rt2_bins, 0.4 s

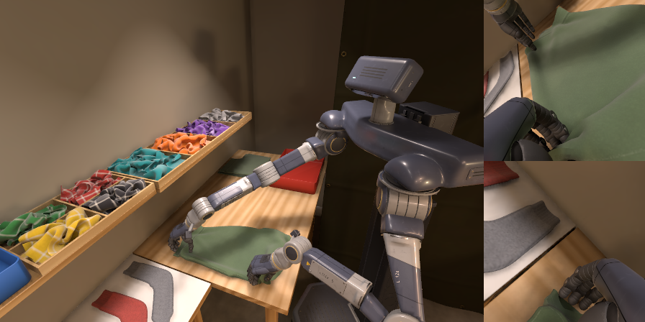R 736 -84 32, 0 0 -100, 96 -29 0, 50, tips 15 14 124, 21 80 125, 4 80 126, -13 80 122, -28 82 109. L 432 88 17, 3 -2 -100, -86 51 -4, 15, tips 16 -35 122, 21 -64 124, 4 -67 124, -13 -64 122, -28 -66 109. Base. Camera 525 676 801, -7 -89 -46, -99 11 -6

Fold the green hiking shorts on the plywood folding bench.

0 128 128 128 128 128 128 121 128 128 128 128 128 128 128 128 128 128 128 128 128 128 128 124 130 128 128 128 128 206 127 130 129 128 128 129 128 128 128 128 130 128 128 130 128 128 128 128
